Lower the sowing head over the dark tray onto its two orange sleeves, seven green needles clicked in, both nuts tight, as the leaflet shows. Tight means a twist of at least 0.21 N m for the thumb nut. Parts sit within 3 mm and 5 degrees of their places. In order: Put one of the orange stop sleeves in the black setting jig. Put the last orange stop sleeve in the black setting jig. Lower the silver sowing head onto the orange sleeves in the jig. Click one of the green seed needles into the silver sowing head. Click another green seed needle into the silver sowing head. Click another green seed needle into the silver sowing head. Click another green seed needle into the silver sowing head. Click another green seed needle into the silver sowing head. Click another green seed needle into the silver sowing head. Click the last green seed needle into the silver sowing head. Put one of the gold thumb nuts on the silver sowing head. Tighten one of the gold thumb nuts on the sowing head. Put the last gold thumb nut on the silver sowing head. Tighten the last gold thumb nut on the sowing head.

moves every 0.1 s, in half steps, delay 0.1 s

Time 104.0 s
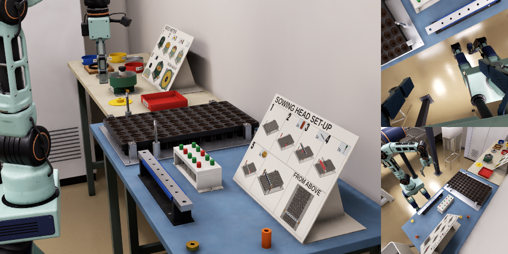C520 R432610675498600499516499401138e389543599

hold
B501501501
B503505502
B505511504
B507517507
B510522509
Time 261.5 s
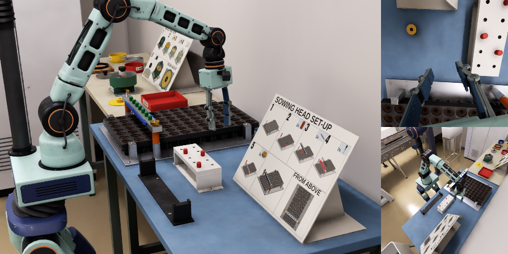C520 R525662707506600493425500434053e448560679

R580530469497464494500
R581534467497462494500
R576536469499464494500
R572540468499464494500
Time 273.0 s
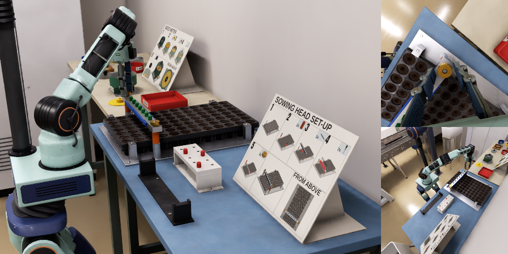C520 R434657806501600500521499598044e444580719

R500500500498392500500
R500500500498396500500
R500502500500410500500e520522504
R500500500500430500500
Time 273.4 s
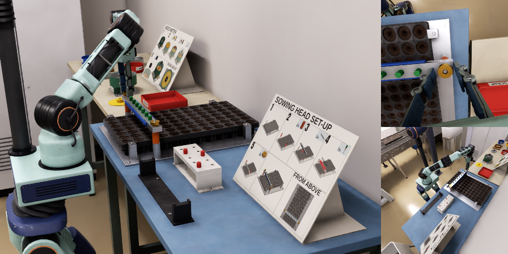C520 R434658806500600501436500576044e449585719

R500500500500460500500
hold
hold
hold
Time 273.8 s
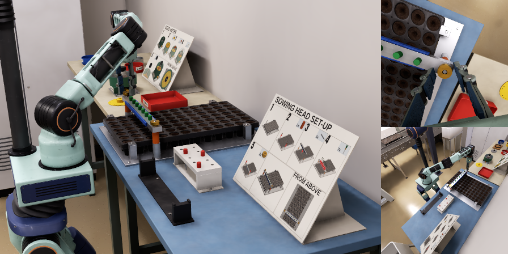C520 R434658806500600501419499558044e450586719

R500500500500500500460
R500500500500500500460
R500500500500500500460
R500500500500500500464
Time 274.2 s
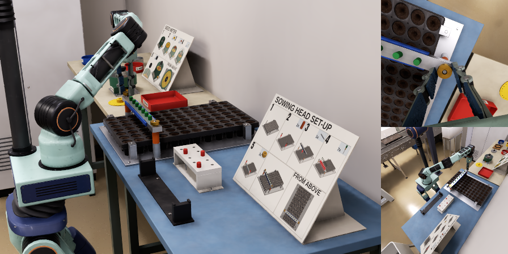C520 R434658806500600501419499558030e450586719

hold
hold
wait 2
R500500500500526500500
R500500500500556500500
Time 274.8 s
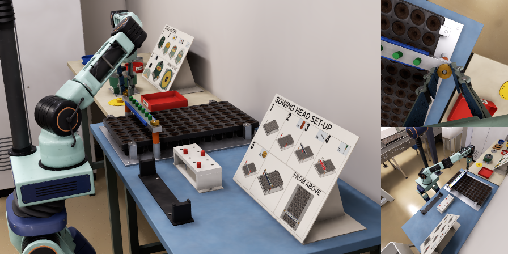C520 R434658806500600501423499564030e449586719

R500500500500580500500
R500500498502594500500
R500500498502600500500e486484496
R500500498502602500500
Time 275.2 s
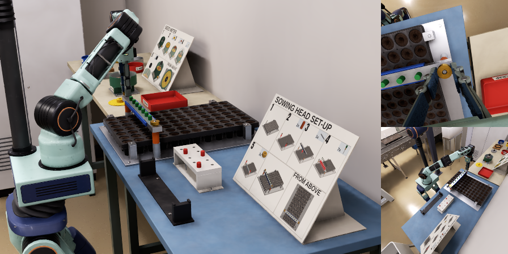C520 R434658807501600501480499598030e446582719

R502500498502606500500
R502500498502602500500
R502498498502604500500
R500498498502604500500
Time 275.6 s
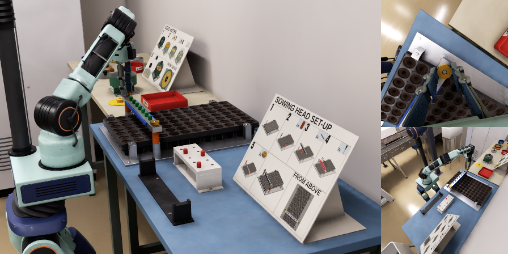C520 R434658807501600500556500583030e441578719

R500498496502604500500e484486500
R500498496502602500500
R500498496500602500500
R500498496500602500500
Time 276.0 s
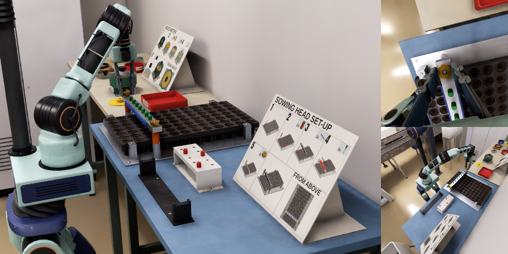C520 R434658807500600500598500518030e437576719

R500498496500602500500
R500498496500602500500
R498498496500602500500
R498498496502604500500e486492500
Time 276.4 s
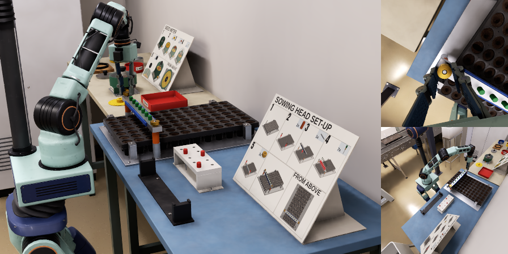C520 R434658807500600499582499443030e432573720

R498498496502604500500
R498496496502602502500
R498496496500604502500
R498496498502604502500
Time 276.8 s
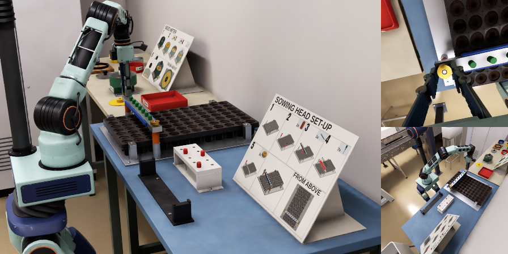C520 R434658807500600499517499401030e428572721

R498496498502602500500
R498496498502602500500
R498496498502584500500
R498496498502566500500
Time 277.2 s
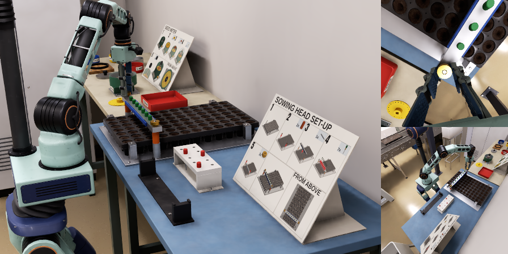C520 R434658807499600499453499412030e425571721

R498496498500536500500
hold
R498496498500502498500
hold
